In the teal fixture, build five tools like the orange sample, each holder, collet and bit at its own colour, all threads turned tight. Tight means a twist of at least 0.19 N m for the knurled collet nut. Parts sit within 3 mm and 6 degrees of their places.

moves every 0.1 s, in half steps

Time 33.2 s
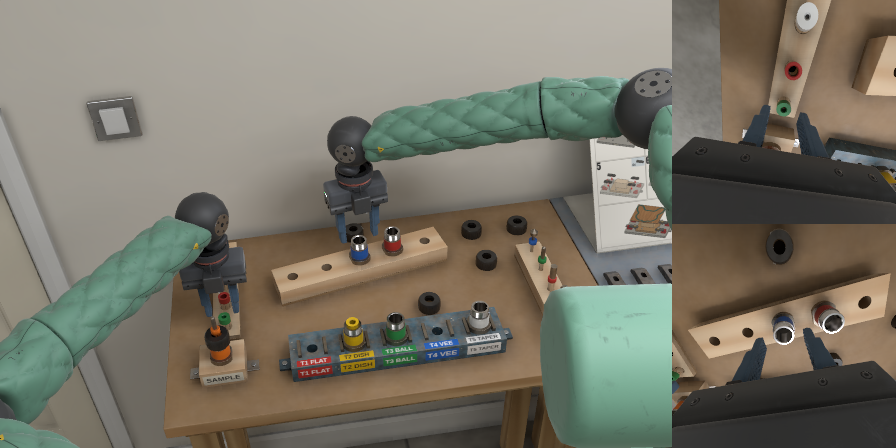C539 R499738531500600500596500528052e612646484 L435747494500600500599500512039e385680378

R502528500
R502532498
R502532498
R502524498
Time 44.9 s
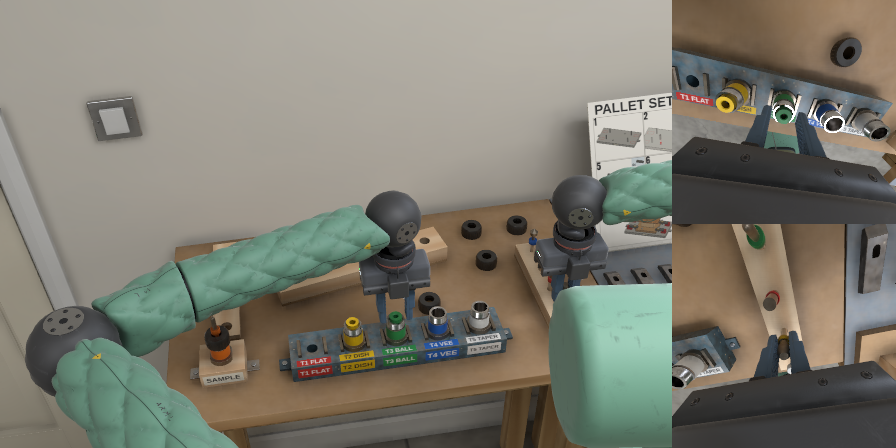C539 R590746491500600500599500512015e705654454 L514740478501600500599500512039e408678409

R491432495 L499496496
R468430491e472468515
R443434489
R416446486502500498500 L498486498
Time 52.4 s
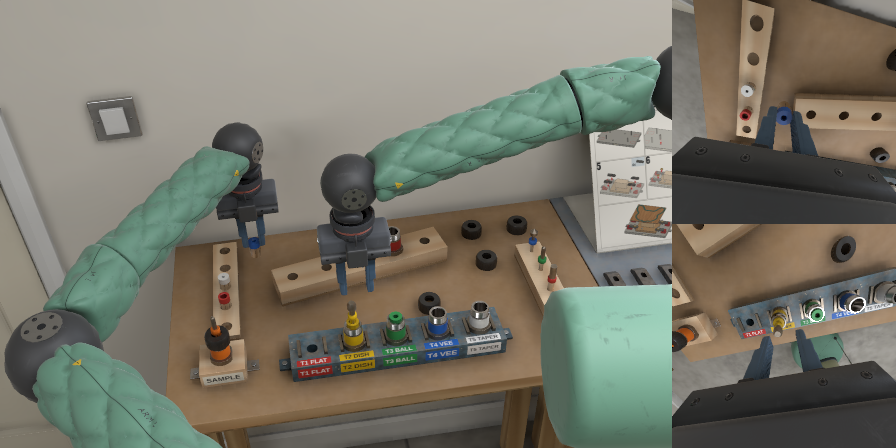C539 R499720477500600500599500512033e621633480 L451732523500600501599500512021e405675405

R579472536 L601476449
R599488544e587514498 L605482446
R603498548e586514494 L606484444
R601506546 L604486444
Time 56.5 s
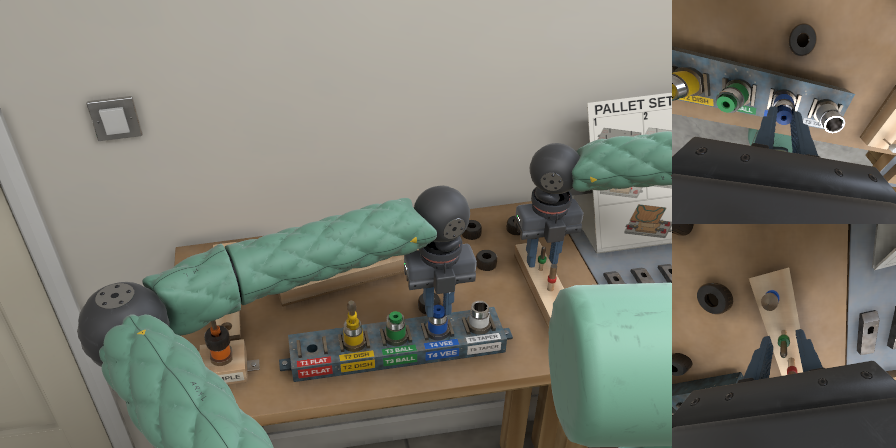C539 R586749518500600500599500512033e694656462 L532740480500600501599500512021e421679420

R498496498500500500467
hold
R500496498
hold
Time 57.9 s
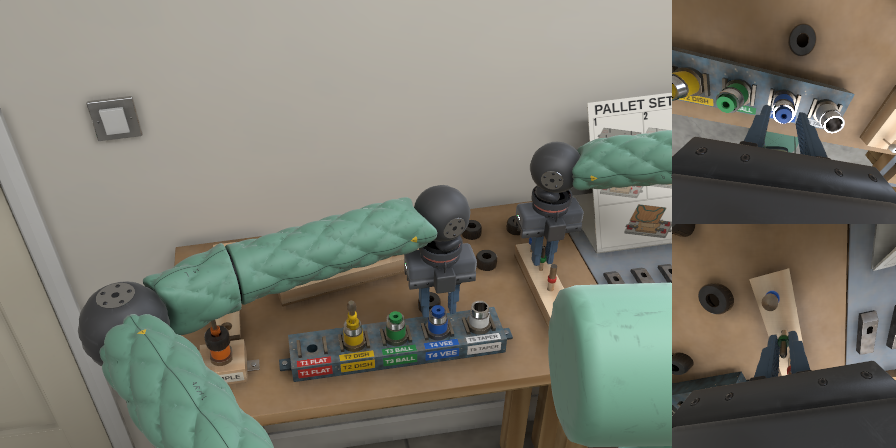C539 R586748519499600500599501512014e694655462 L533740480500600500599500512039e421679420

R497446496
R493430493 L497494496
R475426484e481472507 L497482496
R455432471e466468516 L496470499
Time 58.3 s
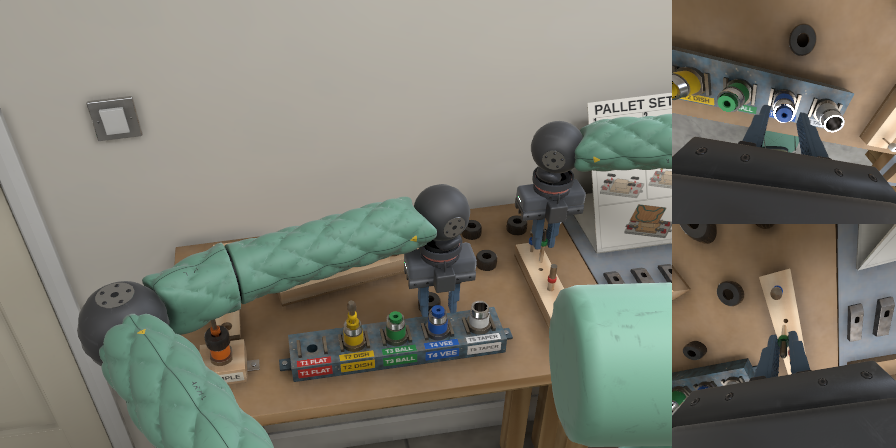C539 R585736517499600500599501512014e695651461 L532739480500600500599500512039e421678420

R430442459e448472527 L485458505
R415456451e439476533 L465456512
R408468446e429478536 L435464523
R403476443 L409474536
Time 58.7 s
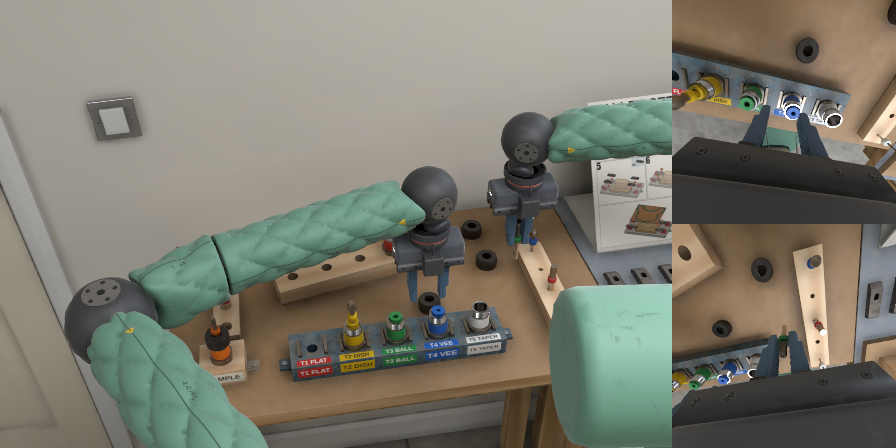C539 R568727509500600500599500512014e685644466 L526731483500600501599500512039e417674417

R403482443 L393488540
R403484443500498500500 L391496542
R403484443e411484535 L391504542
R406484445500500500500e408480532 L393506542500500500500
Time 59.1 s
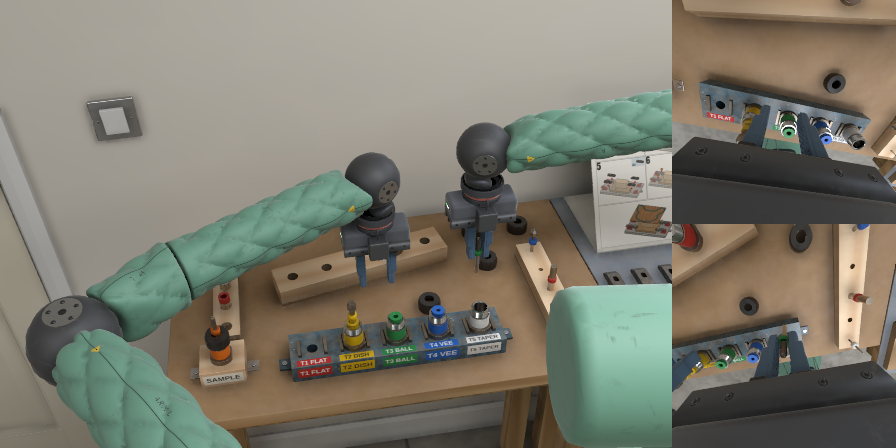C539 R549724497500600500599500513014e670640472 L504730492500600500599500512039e408674409

R403484443e404484530 L391510540
R403488443e404496530 L393512540
R403492443e399496527 L391512540
R408496446e400496523 L395514540
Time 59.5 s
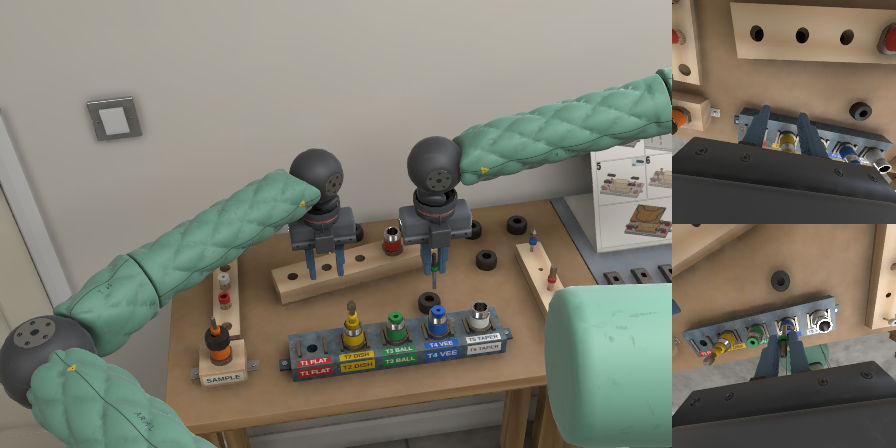C539 R529722486500600500599500512014e651636477 L481733501500600500599500512039e402676402

R419502453 L395516542
R435506460 L395516542
R459512472500500500500 L395518542e497508496
R481514485 L397518541
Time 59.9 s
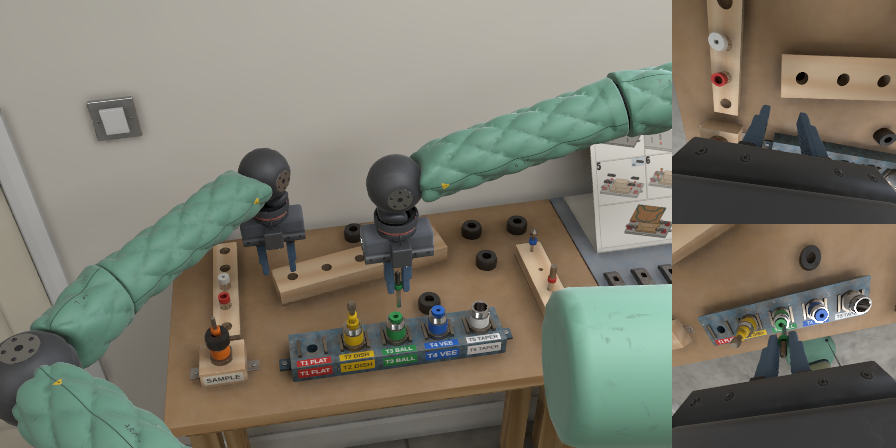C539 R514724478501600500599499512014e637635480 L459737510501600500599499512039e399677398

R497508492 L399520541
R502502498 L399524541
L413526535
L428528528
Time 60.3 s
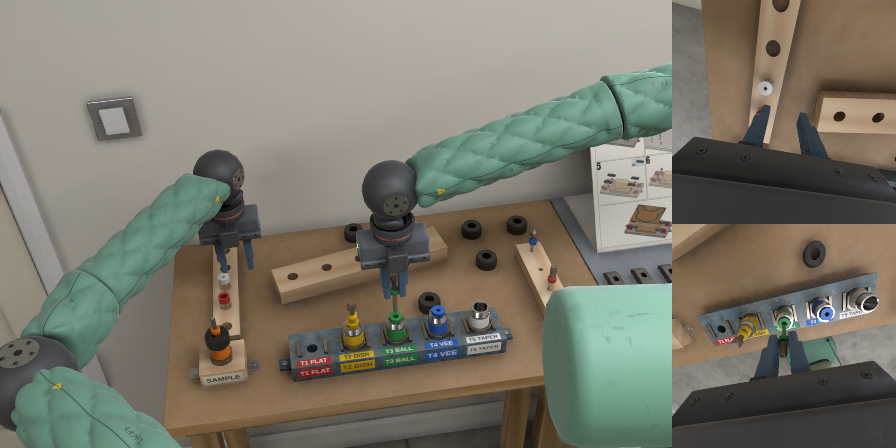C539 R514725478501600500599499512014e635636480 L438743518501600500599499512039e398679398

L452524518
L475518510
L492508503
hold
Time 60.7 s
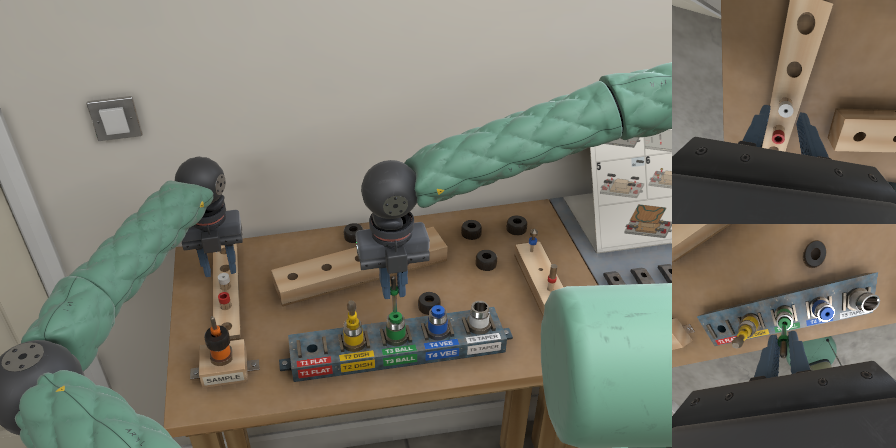C539 R513725478501600500599499512014e635636480 L431748521500600500599500512039e399681398

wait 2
R502498498
hold
R504498497 L506496499
R506498499 L508496501
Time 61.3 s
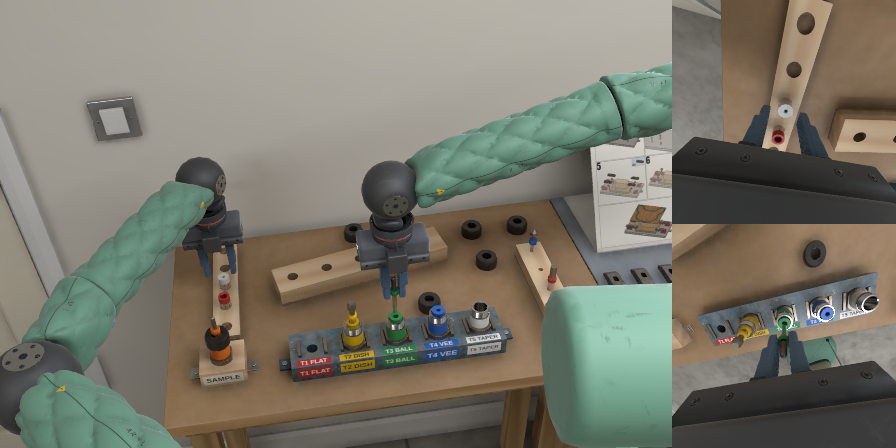C539 R514725478501600500599499512014e635636480 L431748521500600500599500512039e399681398

hold
hold
hold
R502502498 L502506498
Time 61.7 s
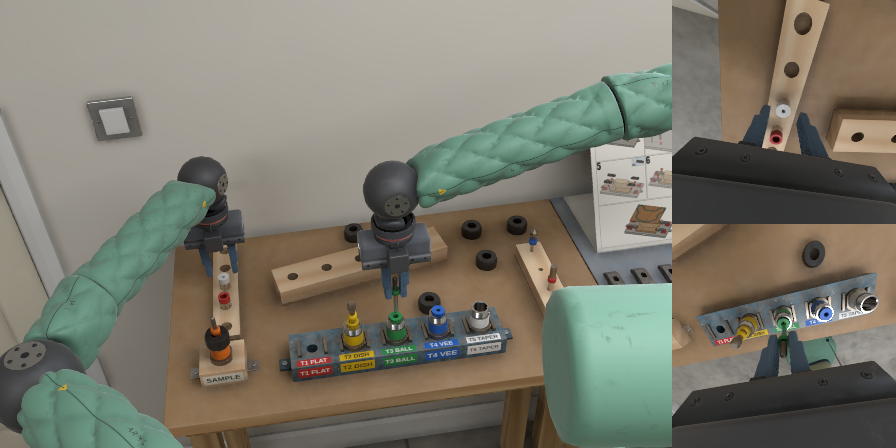C539 R514725478501600500599499512014e636636480 L432747522500600500599500512039e399681398

R502508498 L502514498
R502516500 L502520498498500500500
R502522500 L502518498498500500462
R504528499
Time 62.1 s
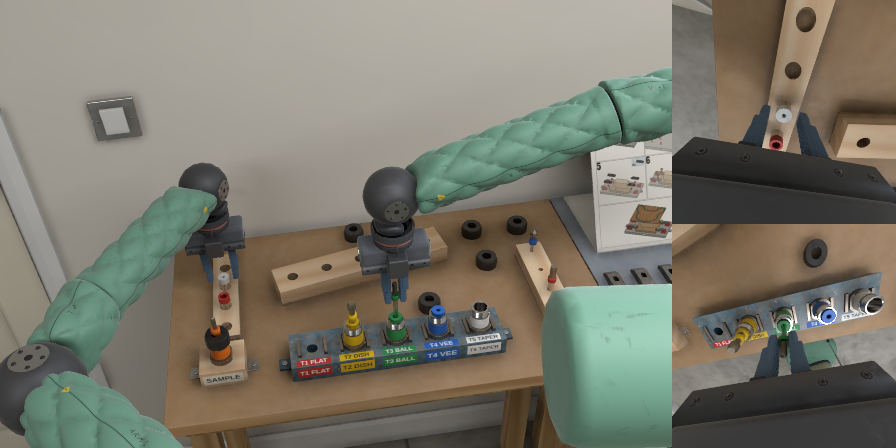C539 R514729478501600500599499512014e635638481 L432752521500600499599500512039e400683399

R504530497500500502500 L502500498
R502528498e491522508
R502524498
R502516498
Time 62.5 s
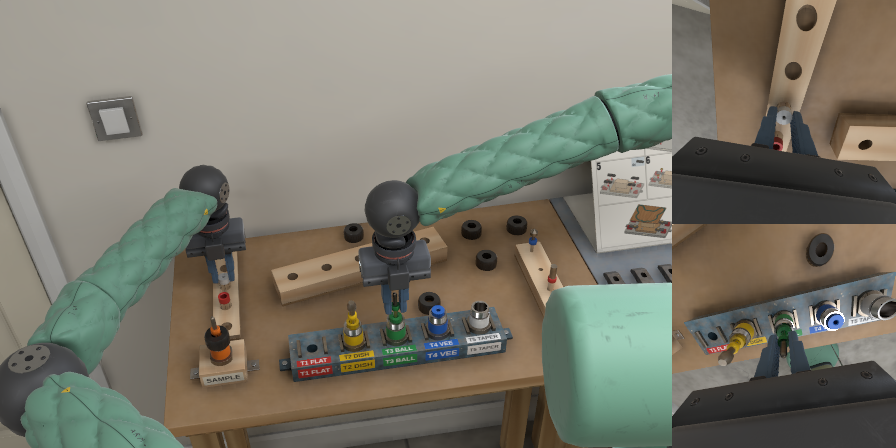C539 R514735478500600500599500512014e634641482 L432752521500600499599500512021e399683399

R504512497 L502496500
R502504500
hold
hold
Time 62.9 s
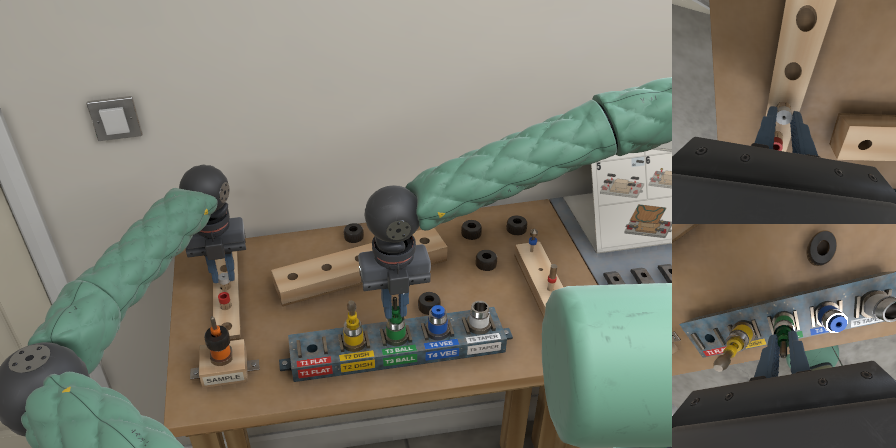C539 R514737478500600500599500512014e634642482 L432752521500600499599500512021e400683399

R504498499500500500518
hold
hold
L502494498
R502496498 L502482498
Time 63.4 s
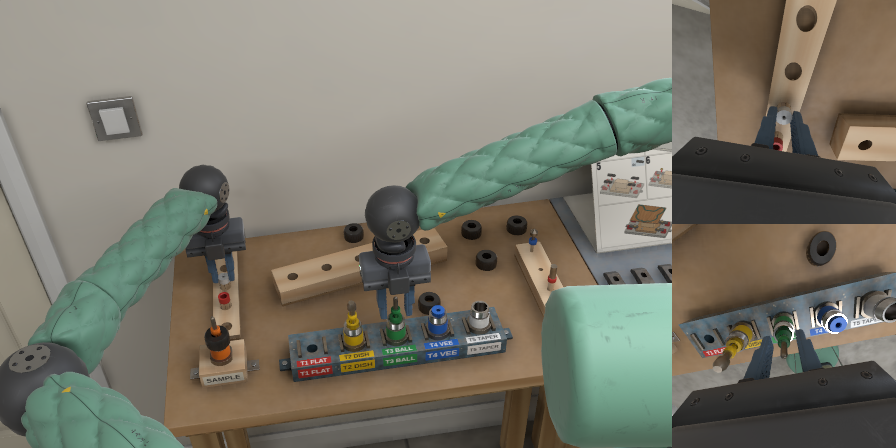C539 R514737478500600500599500512032e634642482 L432752521500600499599500512021e400683399

R502494498 L504466497
R502484498 L513444496
R504468497 L527432491
R504442497 L554430481
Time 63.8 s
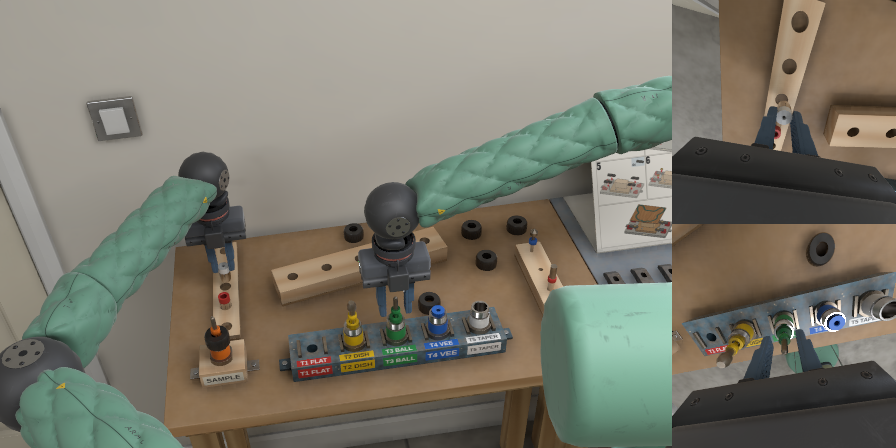C539 R514734478500600500599500512032e635641482 L434743521500600499599500512021e399679398

R504424499e503470491 L577440473
R511424506 L596456468
R525438516 L604472466500500500500
R548458535 L608482466
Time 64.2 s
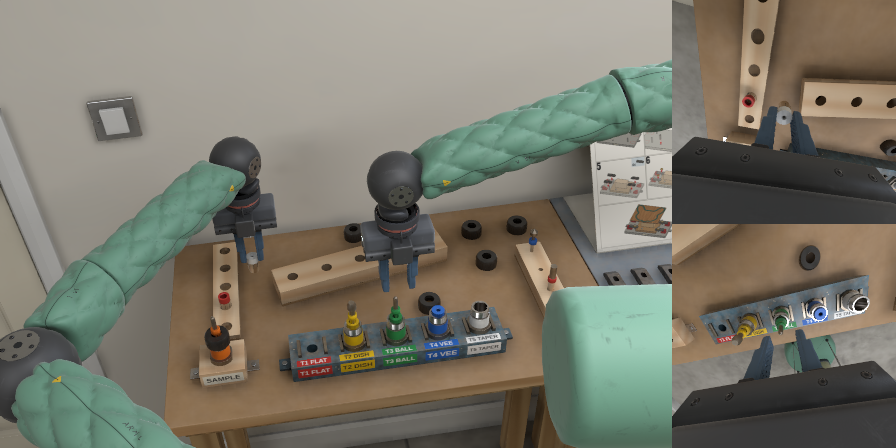C539 R516720479500600500599500512032e639634479 L451734515500600500599500512021e399676399

R570474553 L608484466e523496529
R585490563e573518490 L610486465
R592502566e573520488 L609484464
R590508564502500500500e567524489 L609486464
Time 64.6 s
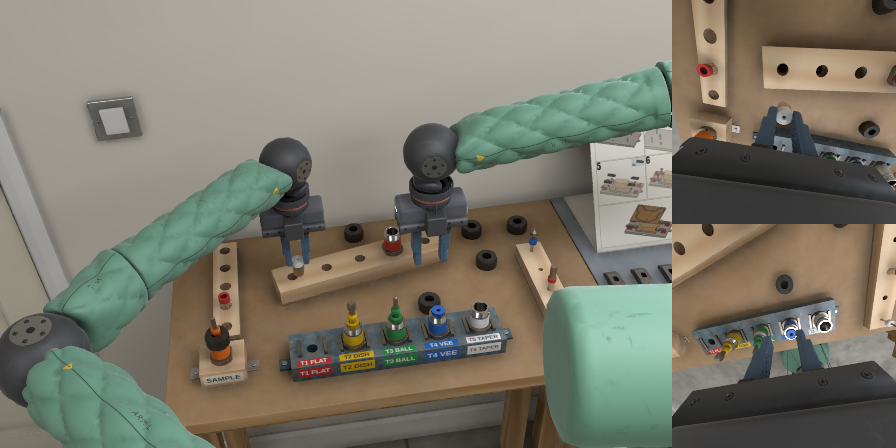C539 R532718492500600500599500512032e655635476 L474732508500600500599500512021e402673403

R585516563e563532489 L605488462500500500500
R586516565e561530488 L606486464
R586518565e555534489 L606486464
R588518566e553532487 L607486462
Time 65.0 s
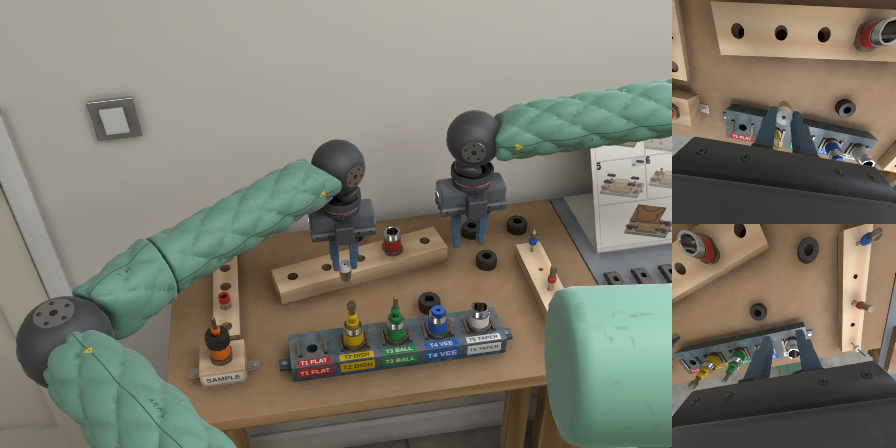C539 R550722505500600500599500512032e670640472 L496730501499600500599501512021e408672409

R584518563e545530488 L605488462
R584518565e542528487 L605488462
R584522563e538528488 L603488463
R584524563e536530488 L605490462
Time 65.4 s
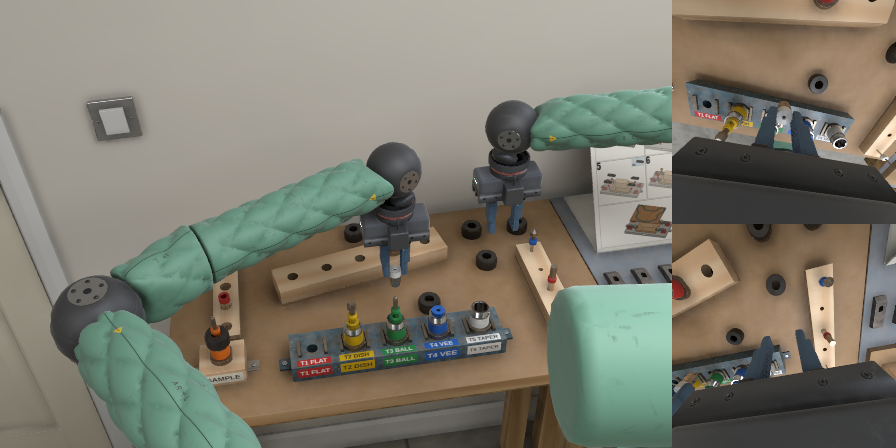C539 R568727519500600500599500512032e681645468 L517728494499600500599501512021e417671417

R581526560e529530491 L606492464
R569530551e521528494 L604496464
R558530545e510526500 L603498463
R535524527 L590502467
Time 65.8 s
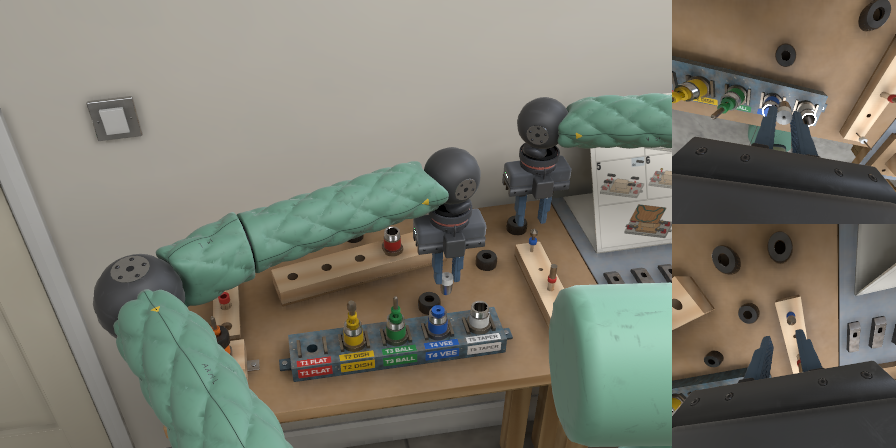C539 R583733530500600500599500513032e688650465 L539728487499600500599501512021e429671425

R518518513 L576506471
R504510501 L549510480
L526510488
L509506494
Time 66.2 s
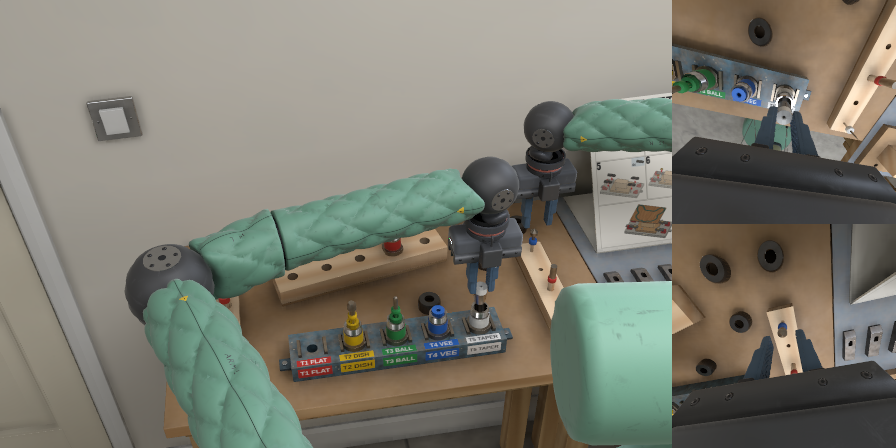C539 R585736532500600500599500513032e689651465 L551730483499600500599501512021e436672430

hold
hold
hold
hold
L497498496
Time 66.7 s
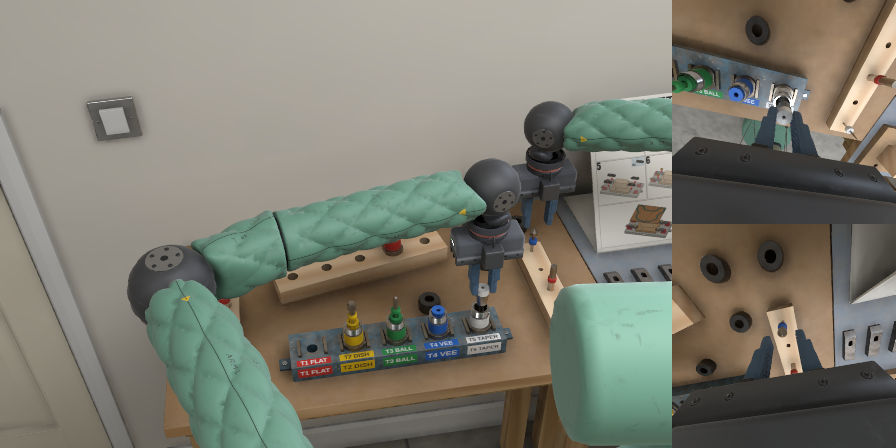C539 R585736532500600500599500512032e689651465 L552730483500600500599500512021e437673430

R495494497 L495498495502500500500
hold
hold
L498496498
hold
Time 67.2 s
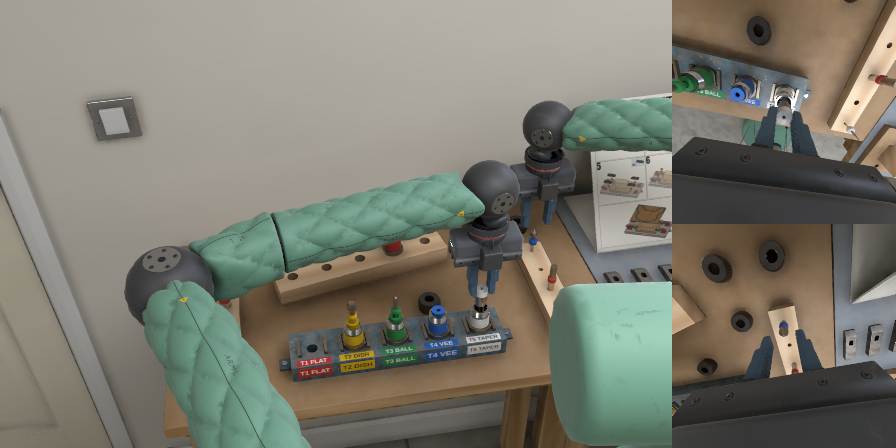C539 R585736532500600500599500512032e689651465 L551731482500600501599500512021e436673430

hold
L500500498
L500506498
L498516498
L498524498
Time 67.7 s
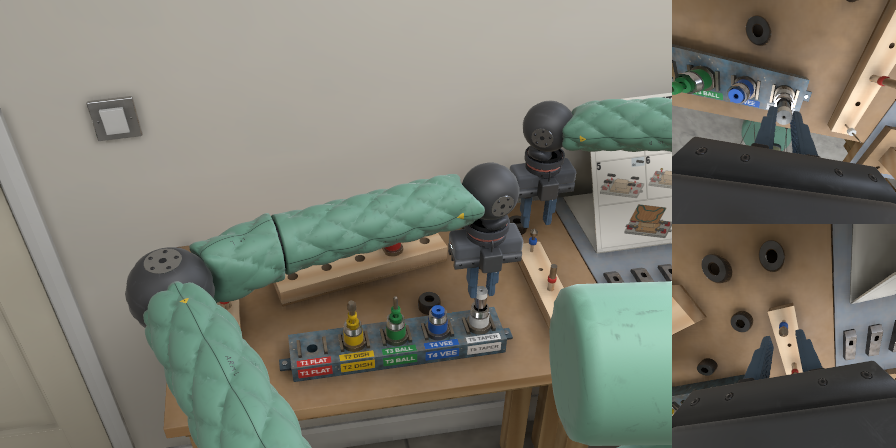C539 R585736532500600500599500512032e689651465 L551733483500600500599500512021e436674430

L499528496
L499528496
L499522496
L498514498
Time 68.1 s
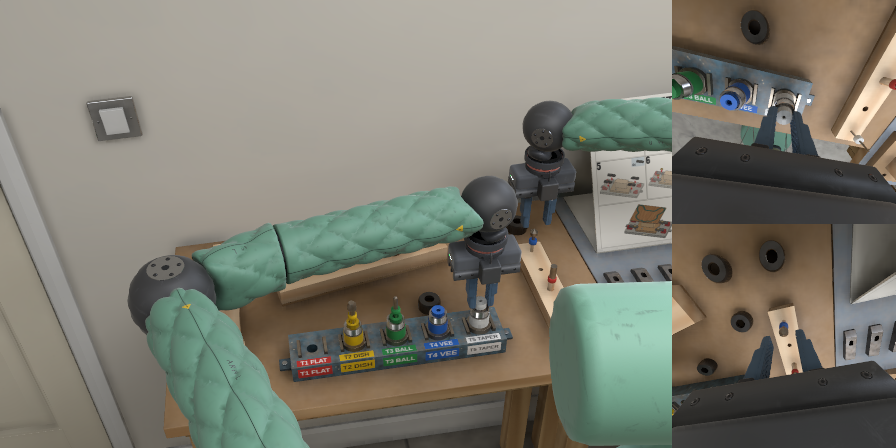C539 R585736532500600500599500512032e689651465 L551739482500600500599500512021e436677430

L500506498
hold
hold
hold
L497496496498500500518
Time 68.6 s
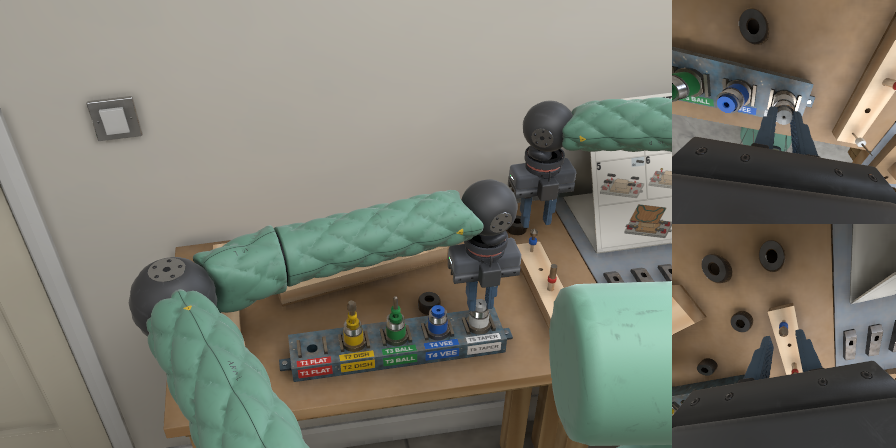C539 R585736532500600500599500512032e689651465 L551740482500600500599500512021e436678430

hold
L500496498
L500496498
hold
L497494496
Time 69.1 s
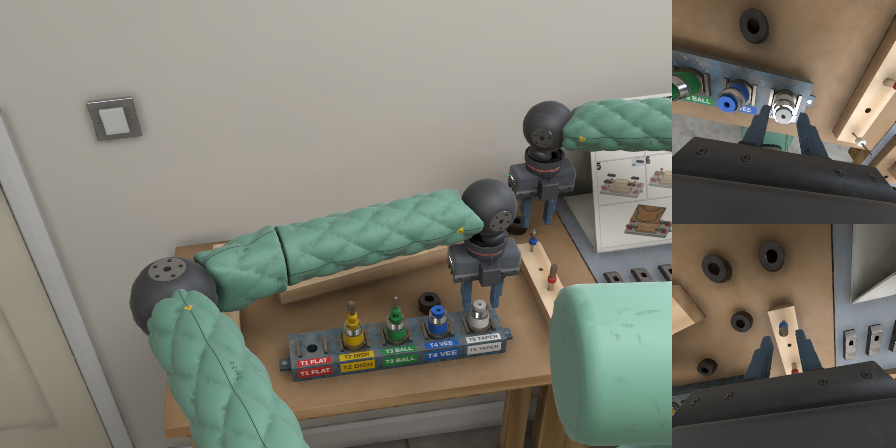C539 R585736532500600500599500512032e689651465 L551740482499600500599501512039e436678430

L499486496
L498474498
L493460507
L485454519
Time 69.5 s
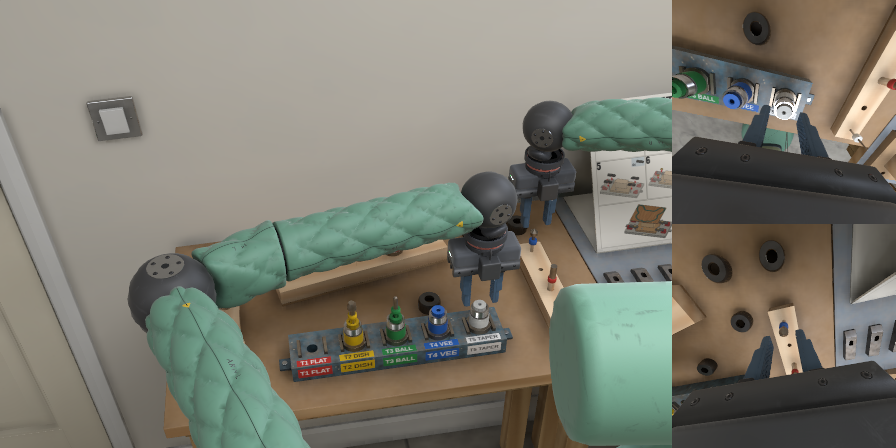C539 R585736532500600500599500512032e689651465 L550735483499600500599501512039e436675430

L471458543500502498500
L454468566500502498515
L444482580500502500500
L441492585
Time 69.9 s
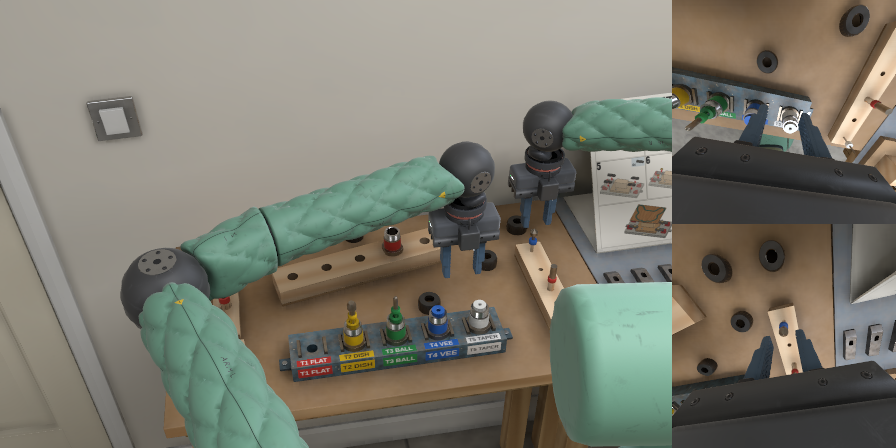C539 R585736532500600500599500512032e689651465 L542729496500600499599500511054e435673429

L441498585502502500500
L440500587502504500500
L440502587
L441504587
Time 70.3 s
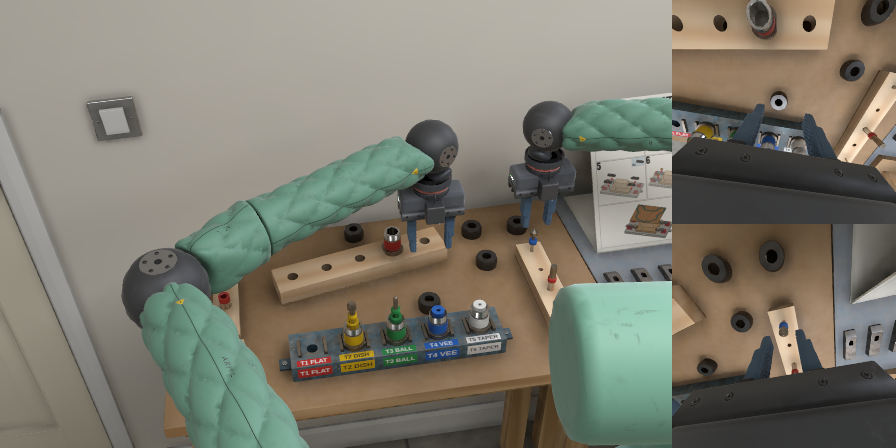C539 R585736532500600500599500512032e689651465 L531730514500600499600500509054e435673430

L440508587500502500500
L443512583
L451516571502502500500
L461520557
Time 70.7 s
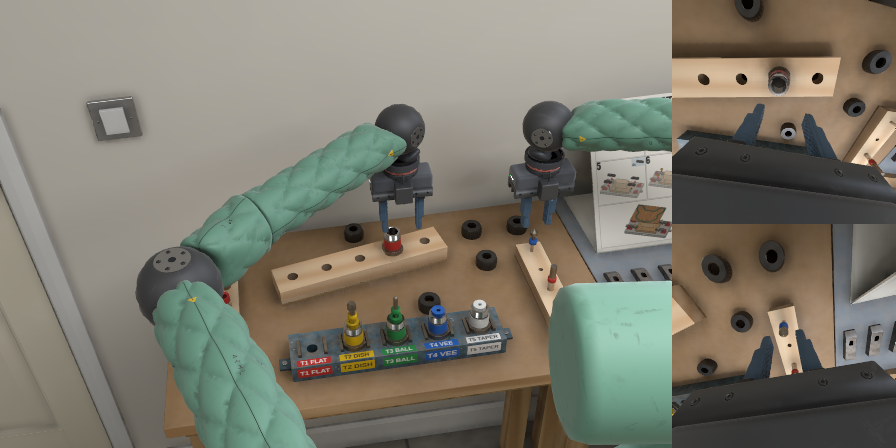C539 R585736532500600500599500512032e689651465 L519733531501600499600499508054e439675432

L475520535502502502500
L488518516
L496508503
L498502498
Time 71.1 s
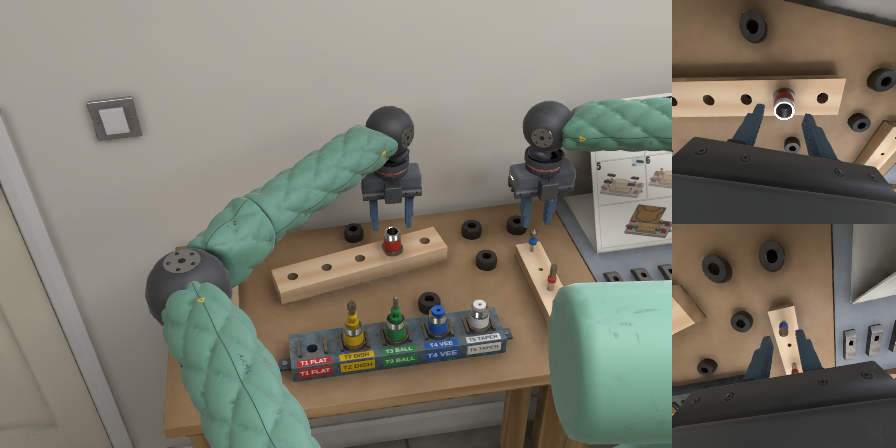C539 R585736532500600500599500512032e689651465 L516737537500600499600500507054e441677433

hold
hold
R498504498 L502502498
R497514496 L502510498
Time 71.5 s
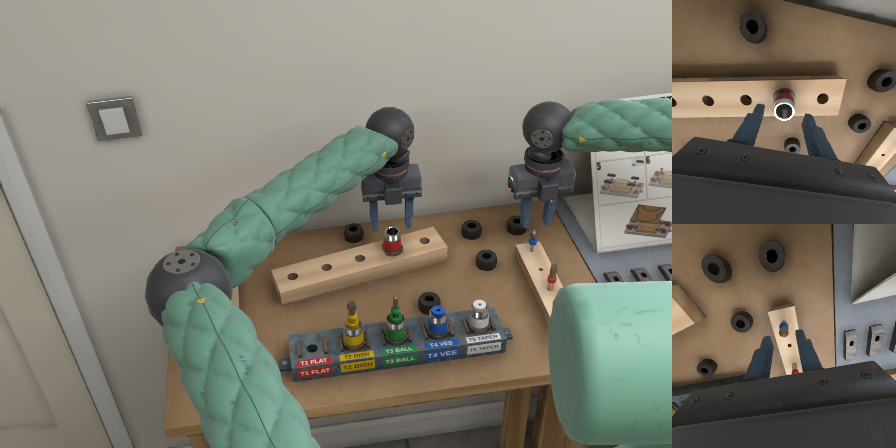C539 R585737532500600500599500513032e689651465 L516737537500600500600500507054e441677433

R497526496 L502522498
R498534498 L500528498
R498540498 L499532496
R499540496 L497530496
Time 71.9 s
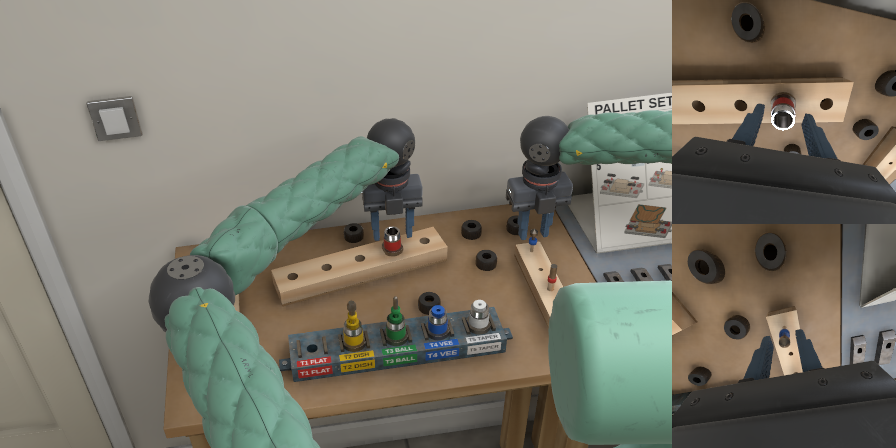C539 R584745532500600500599500512032e688655466 L516744537500600499600500507054e442680433

R499530496e482516513 L497524496
R499518496 L500514498
R498506498500502500500 L499506496502500500500
hold
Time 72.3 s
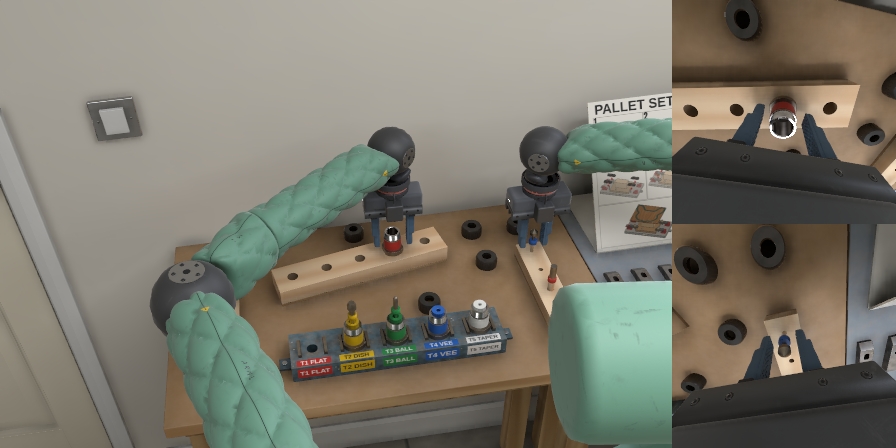C539 R584749532500600500599500512032e687656467 L516747536500600500600500507054e442682433

hold
R499496496500500500467 L500498498500500500460
L500498498500500500460
L500496498500500500460
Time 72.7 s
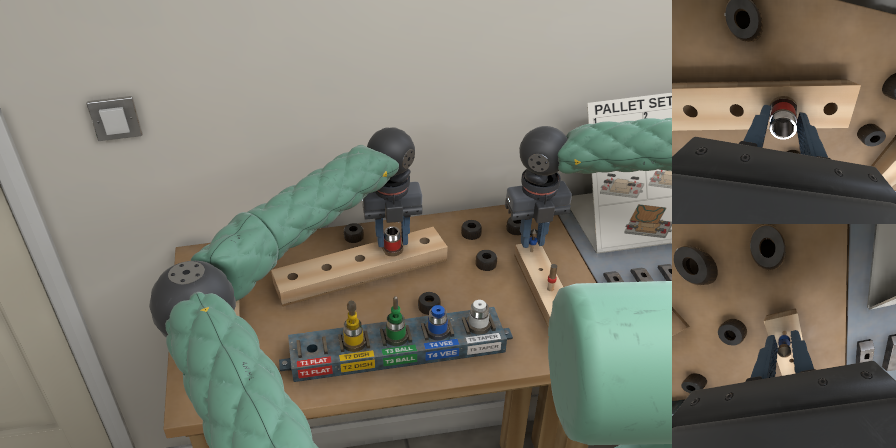C539 R585749532500600500599500512015e687656467 L516747537500600500600500507033e442682433

L500496498500500500463
hold
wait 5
R500482498 L497480496
R500466498 L497464496
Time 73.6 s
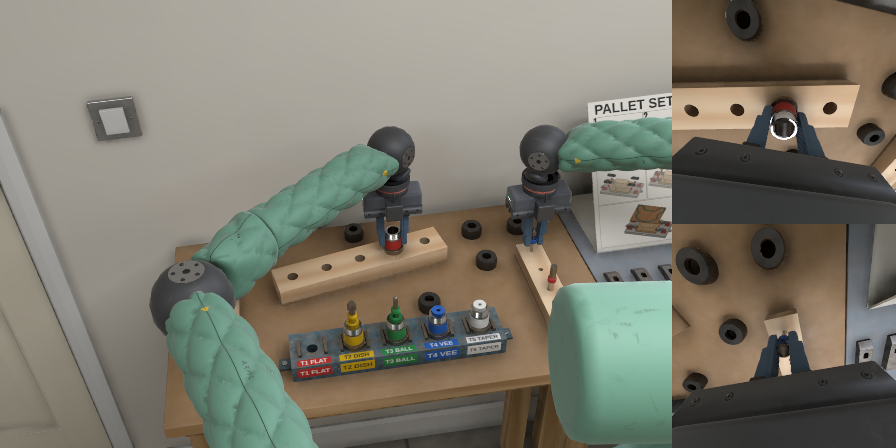C539 R585747532500600500599500512014e688656467 L516746537500600500600500507033e442682433

R497442494 L497440496
R492426491 L499426492
R478420475e483472505 L488422478500502498500
R461430458e477472508 L474436456500506498500
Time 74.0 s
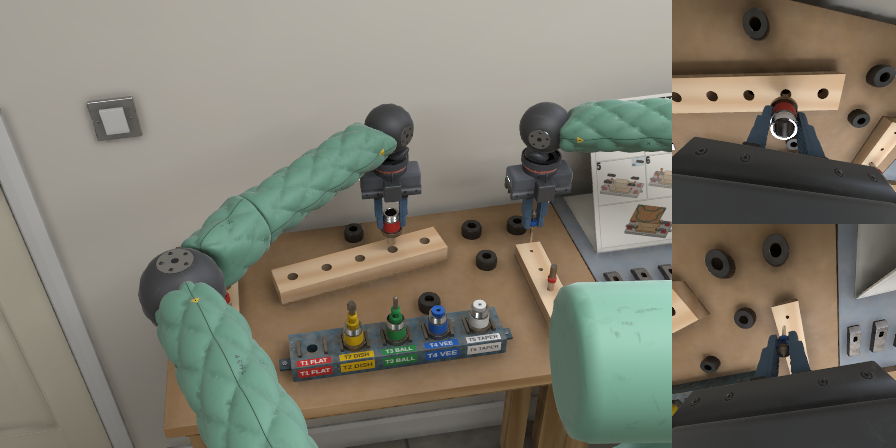C539 R582734529500600500599500512014e689651465 L515733534500600500600500506033e439676432

R439442439e468476513 L454454433500508500500
R427456427e461482519 L443468412500508500500
R422468422e455484522 L437482403500508500500
R421476418e447488525 L437488399500508500500
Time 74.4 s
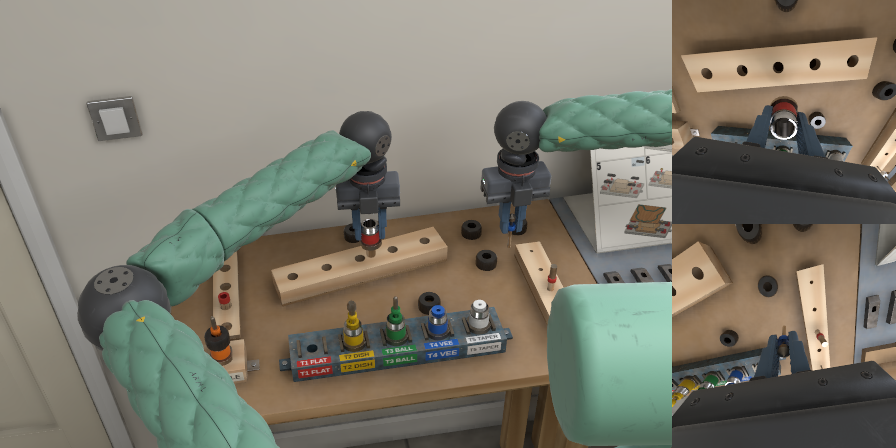C539 R567726515500600500599500512014e683645467 L503728517500600501600500500033e423673421

R421480418e443486526 L439496399498508500500
R421482418e440486526 L438500397498508498500
R419482418e436486527 L439504399498508498500
R419486418498498500500e432488528 L439506399500508500500
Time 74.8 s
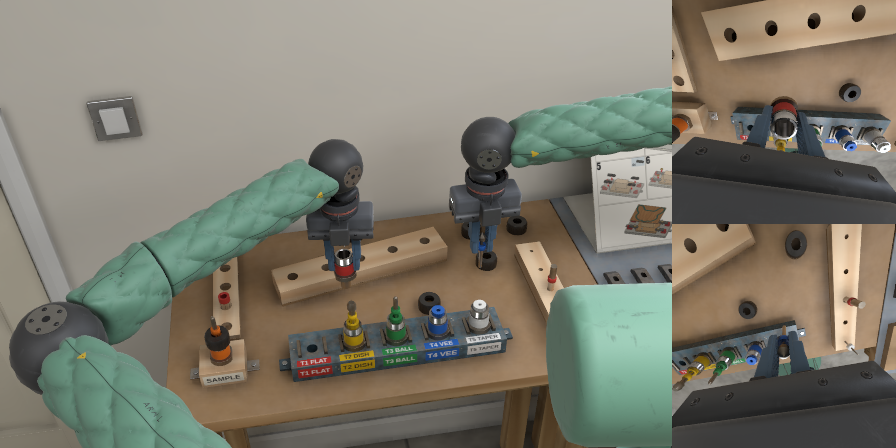C539 R551723499500600500599500512014e673640471 L491728497500600500600500494033e406673406

R419488418e425486527 L439508399500508500500
R424492421 L441512402498508500500
R434500430 L447520412498506500500e448512430
R444508442 L455524426500506500500
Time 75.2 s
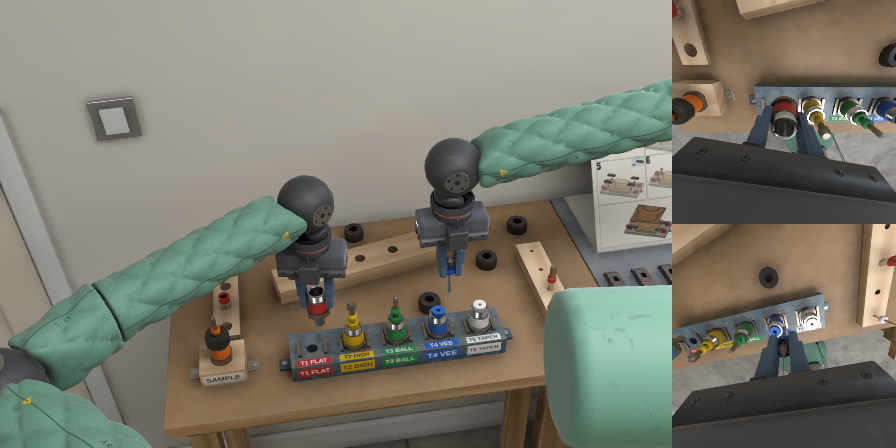C539 R536722484500600500599500512014e660637475 L479732478500600500599500489033e392674389

R465514461 L472522452
R485514480 L488518476498504500500
R497510492 L498510490498502500500
hold
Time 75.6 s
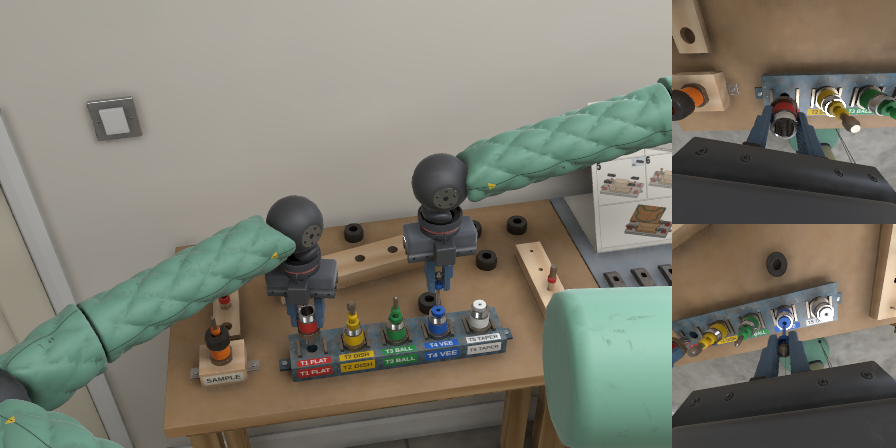C539 R532725480500600500599500512014e655638477 L476736473501600500599499487033e388676383

hold
hold
hold
hold
R504498499 L504496499
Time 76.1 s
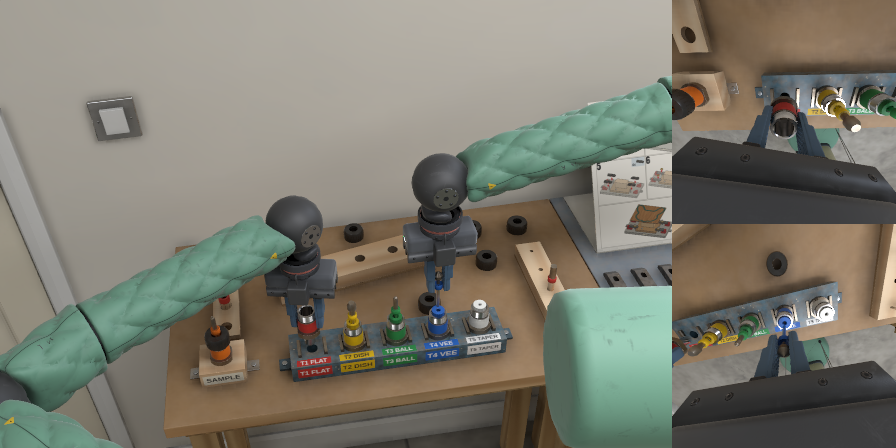C539 R532725480500600500599500512014e655638477 L476736473501600500599499487033e388676383

hold
R504498499 L504496499
hold
hold
hold
